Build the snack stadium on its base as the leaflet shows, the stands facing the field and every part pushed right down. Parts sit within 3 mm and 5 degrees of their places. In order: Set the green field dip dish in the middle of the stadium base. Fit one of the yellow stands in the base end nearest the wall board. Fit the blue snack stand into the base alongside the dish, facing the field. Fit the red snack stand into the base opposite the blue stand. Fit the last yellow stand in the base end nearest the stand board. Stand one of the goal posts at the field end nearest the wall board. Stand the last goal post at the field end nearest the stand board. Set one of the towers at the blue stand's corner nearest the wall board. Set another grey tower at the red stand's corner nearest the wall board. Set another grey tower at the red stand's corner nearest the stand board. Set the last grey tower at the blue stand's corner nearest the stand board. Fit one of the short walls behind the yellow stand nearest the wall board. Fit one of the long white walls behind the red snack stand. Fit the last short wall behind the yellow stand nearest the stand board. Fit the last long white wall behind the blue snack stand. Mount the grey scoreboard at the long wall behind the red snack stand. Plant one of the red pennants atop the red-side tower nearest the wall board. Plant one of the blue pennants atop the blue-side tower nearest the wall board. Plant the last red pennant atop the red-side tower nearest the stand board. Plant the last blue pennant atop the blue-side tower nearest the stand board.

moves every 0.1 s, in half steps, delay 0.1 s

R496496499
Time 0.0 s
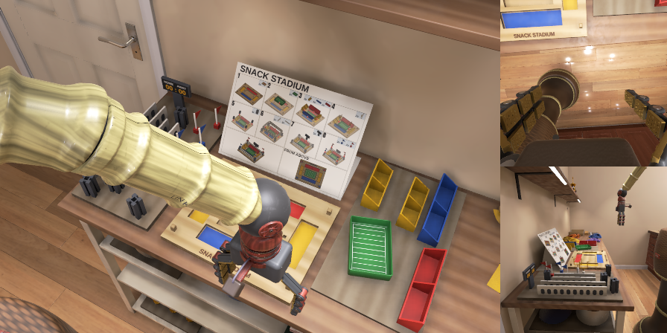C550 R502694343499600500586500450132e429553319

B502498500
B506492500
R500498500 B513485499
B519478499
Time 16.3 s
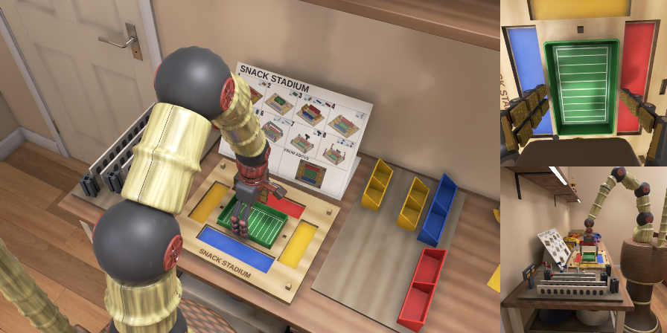C550 R498754427500600500549500587120e478595373

R527462500500510500460
R545468503500518500460
R569472507500528500500
R589476509500536500500
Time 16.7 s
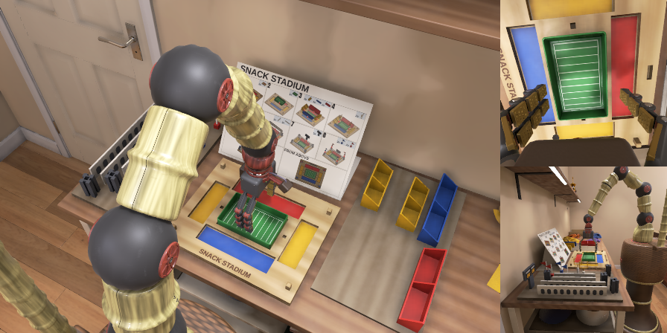C550 R506746428500600500558500582119e481593370

R604480509500544500460
R612482511499548498460
R616486511499548498460
R617486513501548498460
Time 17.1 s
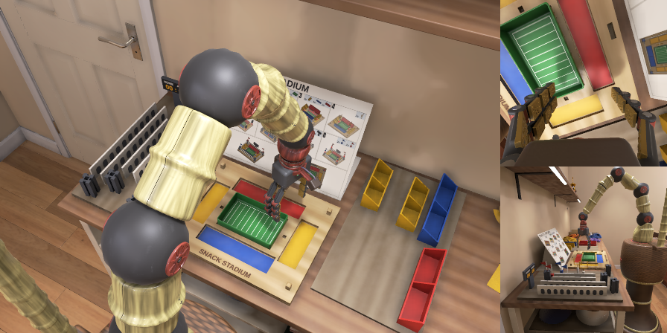C550 R528743430499600499581501558087e492596371

R618488511501548498460
R618490511501548498460
R616492511501548498460
R615492512501548498465
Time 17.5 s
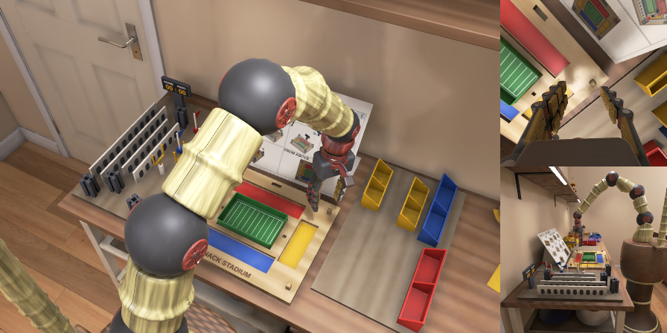C550 R551741432499600500596501530055e502601372

R616492511499548498500
R615494512499550498500
R615496512501548498500
R612496511501546496500
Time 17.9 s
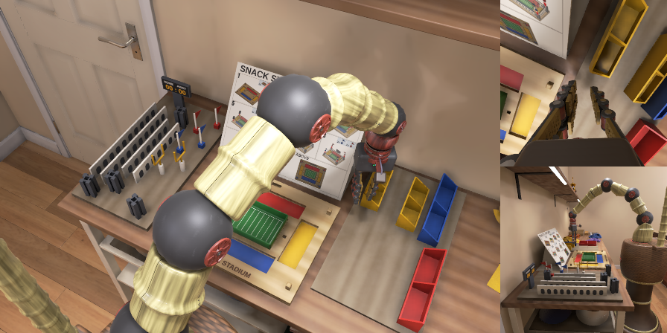C550 R577740435499600499600501493021e515610375

R603496511501544496500
R589496511501540498500
R567496508501530498500
R547494504501520498500
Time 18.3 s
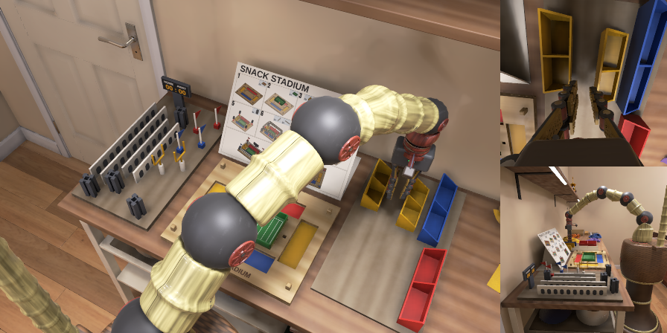C550 R600740437499600499592501461020e528622377

R522494503501512498500
R508494500
R500496500
R498496499501500498500
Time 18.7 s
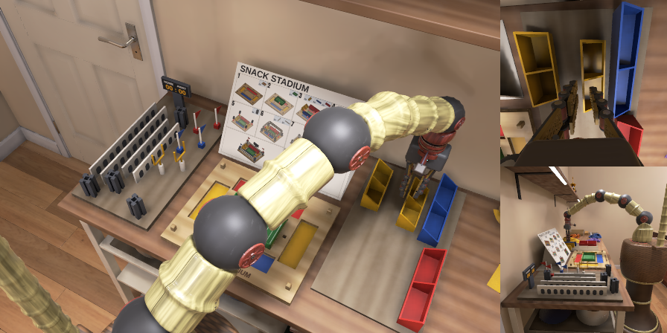C550 R607740438499600499587501452020e532627377

hold
hold
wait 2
R494496500
R492496500
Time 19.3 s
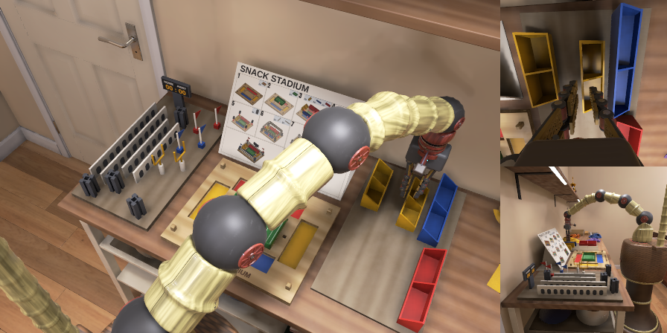C550 R607740438499600500587500451020e531627378

hold
R496494499
hold
hold
R496500499
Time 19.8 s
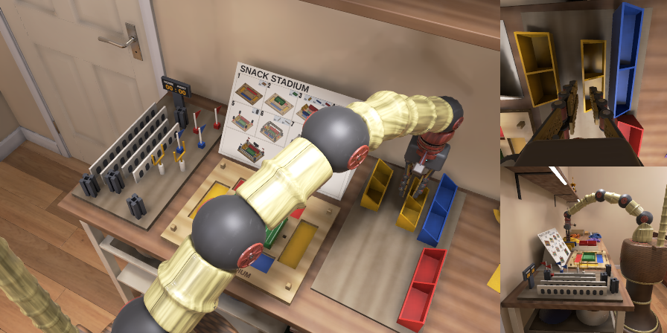C550 R606740438499600500587500451020e531627378

R496506499
R497522497
R498534499
R498542499
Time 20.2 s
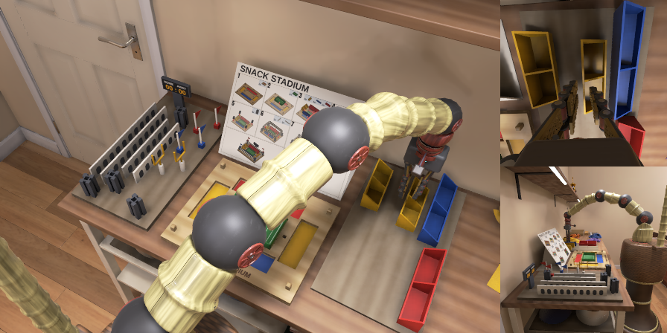C550 R606744438499600499587500451020e532629378

R496538499
R496526499
R496512499
hold
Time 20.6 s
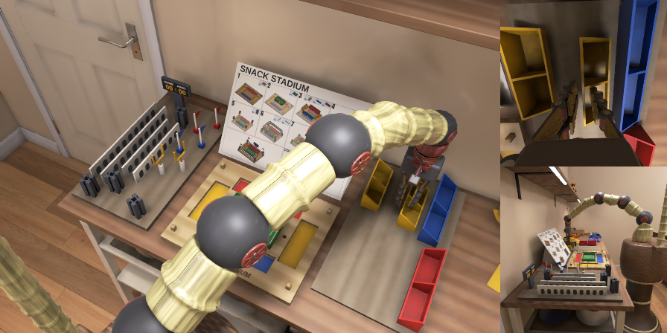C550 R606751438499600499587500451020e533633379

hold
R497496497500500500479
hold
hold
hold
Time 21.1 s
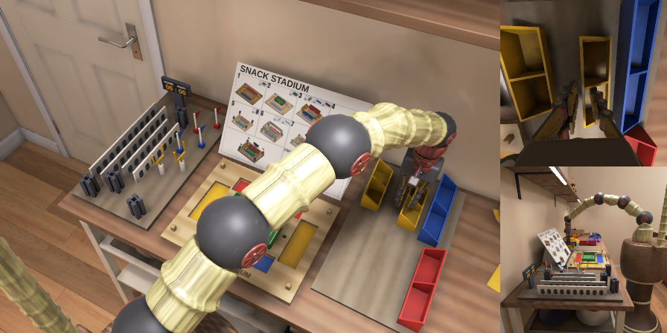C550 R606752438499600499587500451019e533633379

hold
hold
hold
hold
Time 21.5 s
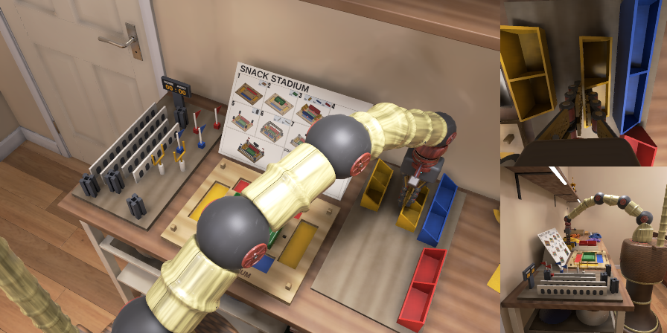C550 R606752438499600499587500451003e533633379

hold
hold
R494476498
R488456498
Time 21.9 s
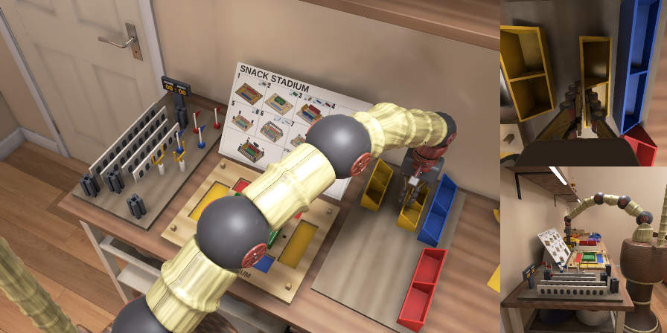C550 R606751438499600499587500451003e533632379

R472436496
R454430492
R430424489
R410426487
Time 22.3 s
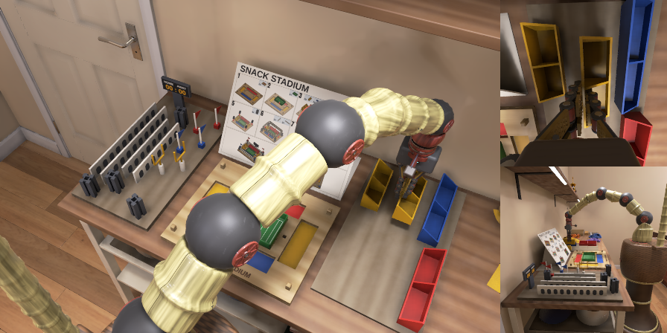C550 R597737437500600500587500451003e525618376

R395432487
R385442486
R381454486499502502500
R378462490
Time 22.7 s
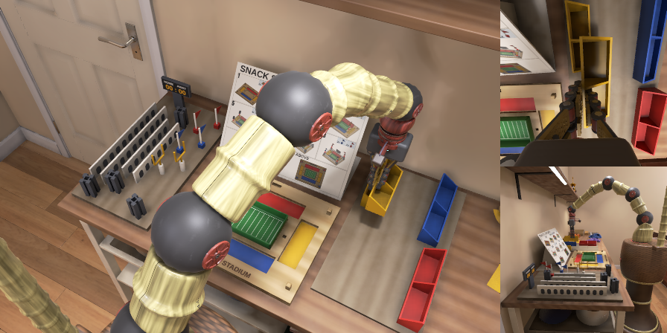C550 R574725434501600500587500451003e509601370

R379470492
R380478495
R380488497
R379492498
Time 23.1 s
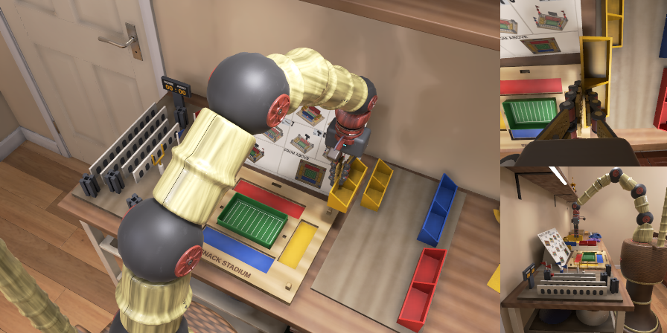C550 R548721434501600500587499451003e494591365

R379498498
R379504500
R380510503
R381514505
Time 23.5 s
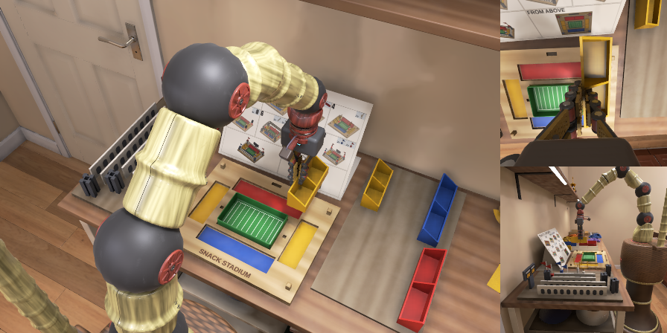C550 R522722434501600500587499451003e481586363

R383518508
R382522510
R381526512
R383530514
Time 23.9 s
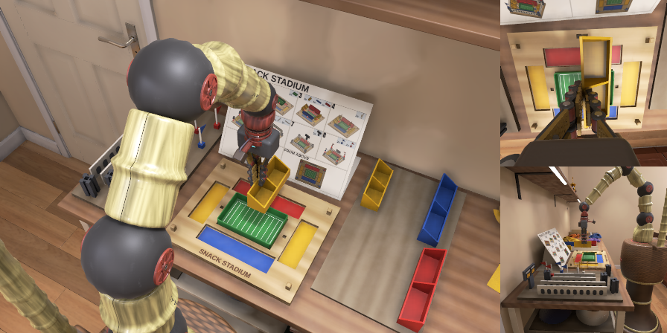C550 R496727437501600499587499451003e471586364

R384534517
R384538517
R392542517
R405546517
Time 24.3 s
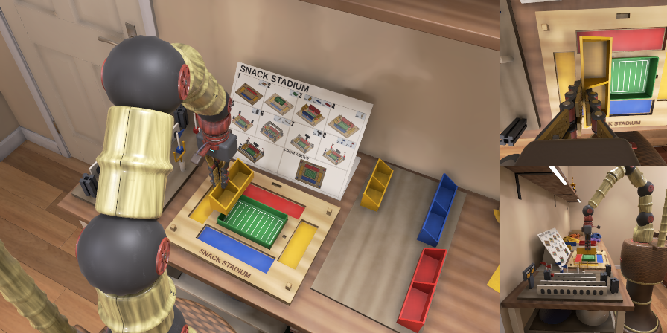C550 R472735442501600499587499451003e462589371

R427548513
R449546509
R471534506
R487520502
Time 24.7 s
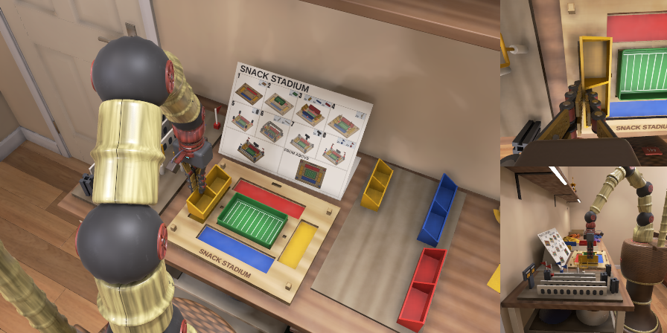C550 R460745445500600499587499451003e458593377

R496506499
R499500498
hold
hold
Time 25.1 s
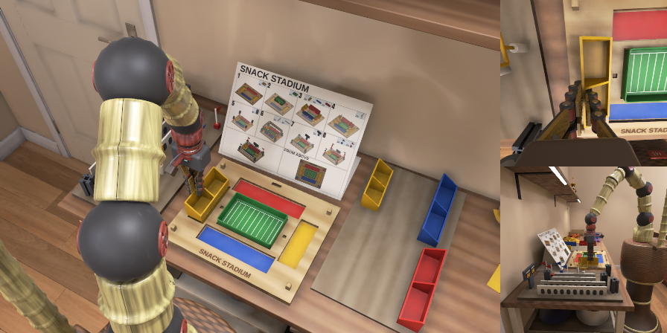C550 R459747445500600500587500451003e457595379

hold
hold
R503498497
R506498495
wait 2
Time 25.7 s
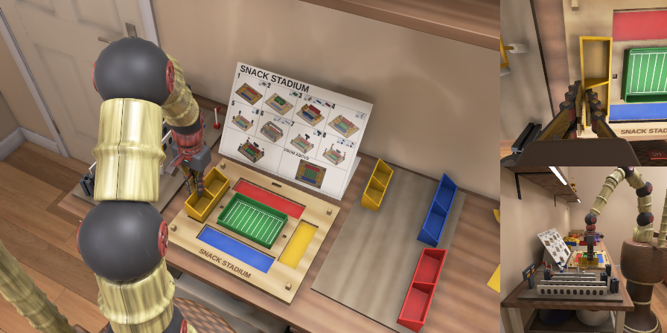C550 R460747445500600500587500451003e458595379

hold
hold
R501500498
R501502498
R501504498
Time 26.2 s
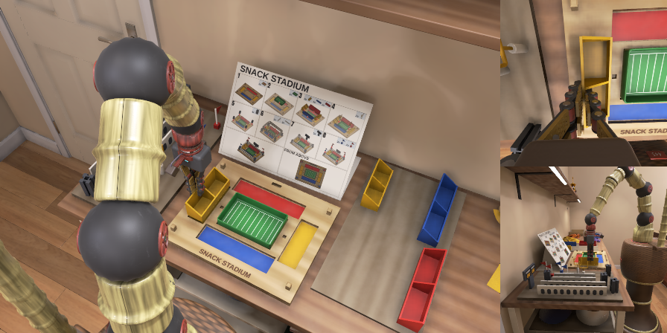C550 R460747445500600500587500451003e458596379

R501506498
R501506496
R501506496
R501504496
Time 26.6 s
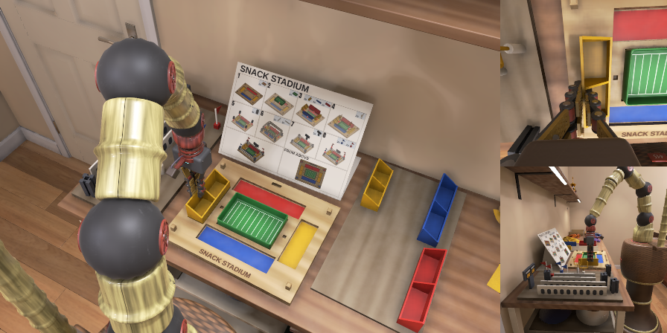C550 R460749445500600499587500451003e458597380

R501506498
R501506498
R501506498
R501506496
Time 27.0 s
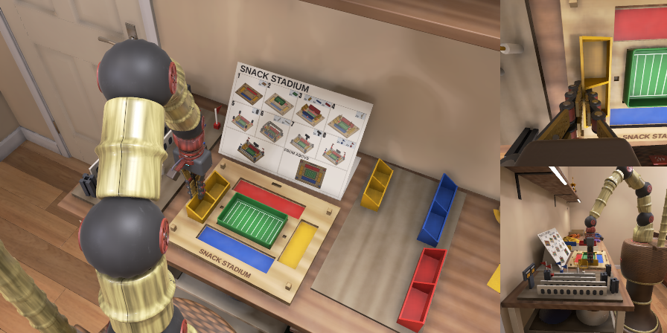C550 R460751445500600500587500451003e458598381

R501506496
hold
R501496498
hold
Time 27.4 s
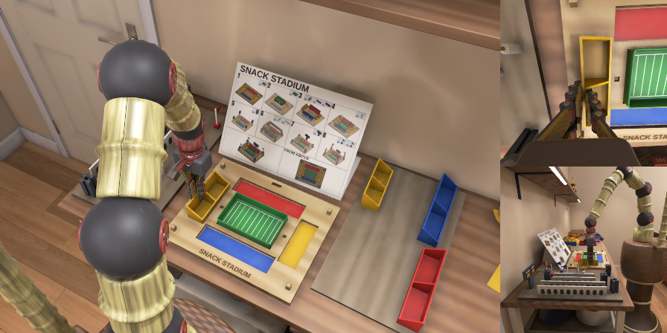C550 R460752445500600500587500451003e458598382

hold
hold
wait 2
R501498496500500500510
R499498496500500500509
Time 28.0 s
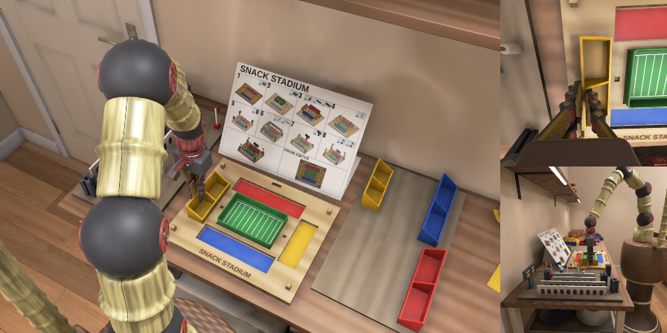C550 R460751445500600500587500451003e458598382

hold
hold
hold
hold
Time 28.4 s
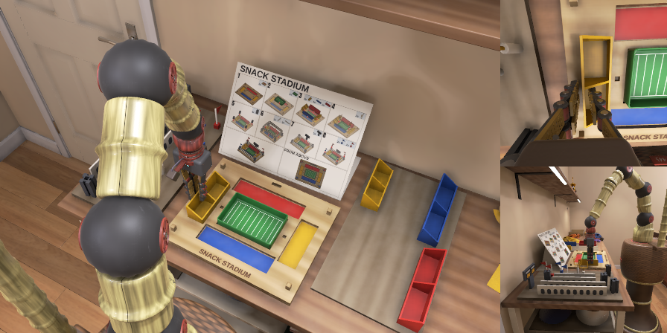C550 R460752445500600499587500451015e458598382

hold
R501482496
R501458496
R503432497
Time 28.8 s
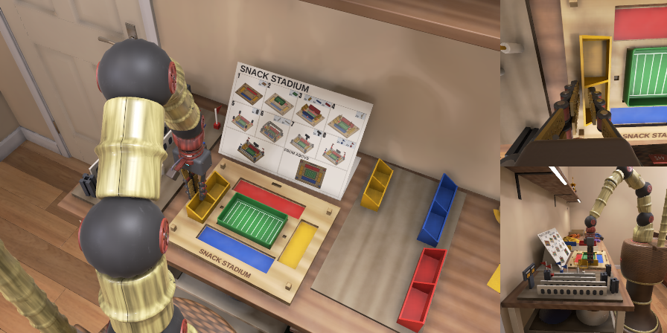C550 R460750445500600499587500451015e458597381

R507414498500500500505
R520414498
R535426496
R559446493
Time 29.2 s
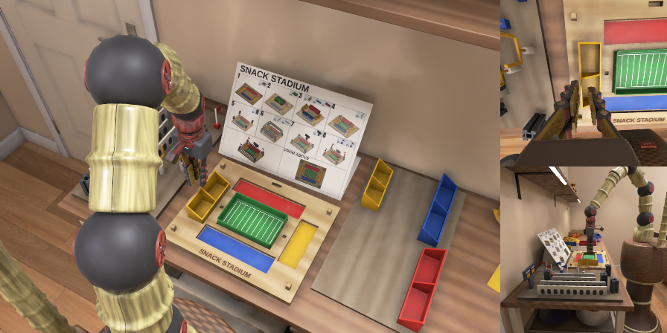C550 R464731444500600500587500451015e459588369

R583458494
R602470494
R613480493
R620490491
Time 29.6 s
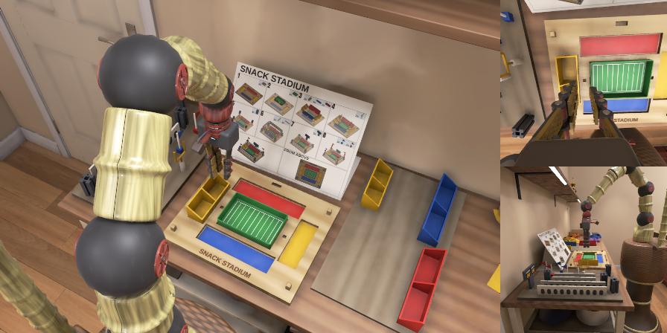C550 R481725443499600500587501451020e465586366

R622498489
R622504491
R622510491
R622514491
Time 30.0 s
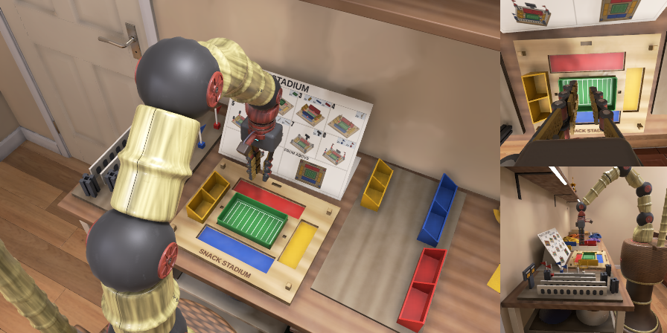C550 R507725442499600500587501451020e475588367

R622516491
R620518491
R621522489501502496500
R622522491
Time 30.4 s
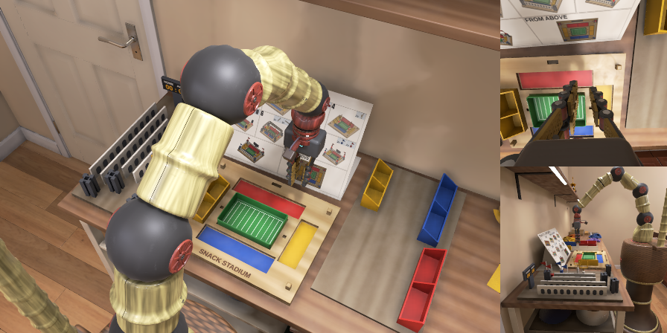C550 R536730439499600500587501450020e492595371

R622520491
R622520491
R622520491
R624518492
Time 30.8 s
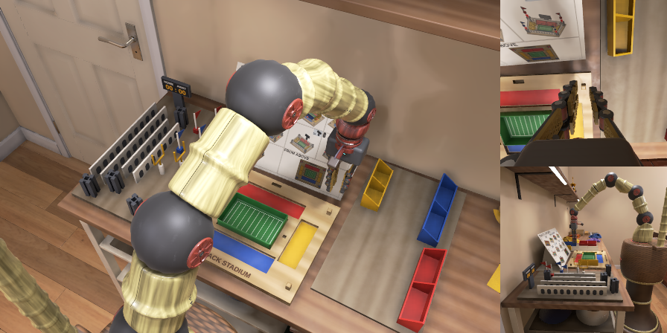C550 R563735438499600500587501450020e506603374

R622516491
R620514491
R619512493
R619508493
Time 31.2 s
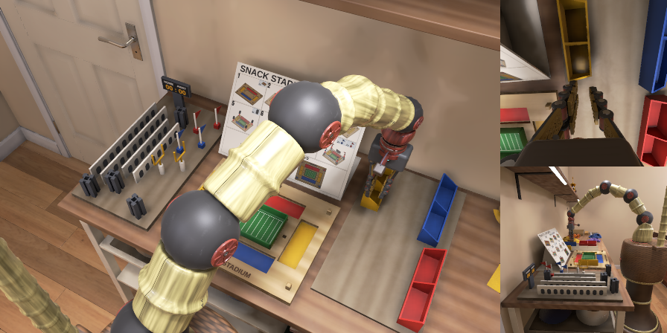C550 R589739436499600500587501450020e521615375

R617506492
R611504492
R602502494
R583498496
